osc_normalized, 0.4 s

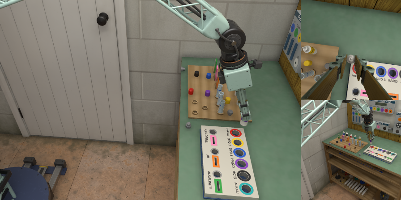R 1159 149 109, 35 1 -94, 2 -100 -1, 27. Camera 887 -666 821, -9 76 -64, 99 11 0

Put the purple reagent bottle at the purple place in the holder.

[-0.094, -0.583, 0.003, 0.000, 0.000, 0.001, 0.73]
